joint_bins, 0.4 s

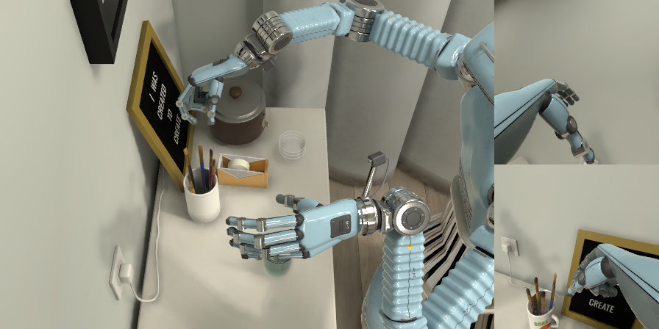R joints 77 59 -39 90 68 -58 55, 715 -100 253, -3 50 -86, 100 7 1, 2, tips 18 70 128, 16 109 127, 7 69 82, -9 63 72, -21 61 62. L joints 50 50 8 139 11 -91 91, 578 251 433, 80 -45 -39, -59 -68 -44, 108, tips 16 -23 126, 25 -155 127, 7 -155 127, -11 -156 122, -28 -156 103. Torso joints 266. Camera 571 782 1324, 3 -58 -82, -100 -3 -1

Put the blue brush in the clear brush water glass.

124 125 126 131 121 131 133 6 128 128 128 128 128 128 128 128 128 128 128 128 128 128 128 128 128 128 128 128 128 128 255 128 128 128 128 128 128 128 128 128 128 128 128 128 128 128 128
